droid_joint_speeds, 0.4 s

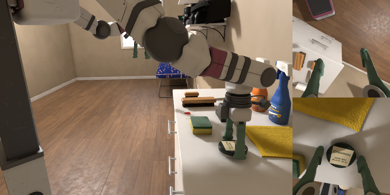R joints 11 43 53 -135 73 -157, 366 -451 25, 0 0 -100, -70 -71 0, 93. L joints 53 6 62 11 -113 13, 562 212 228, 0 0 -100, 0 100 0, 100. Torso joints 937. Camera -143 -698 329, 60 75 -29, 77 -63 -4

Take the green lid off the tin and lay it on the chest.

[0.01, 0.00, -0.02, 0.00, 0.00, -0.01, 0.48, 0.00, 0.00, 0.00, 0.00, 0.00, 0.00, 0.00, 0.000]
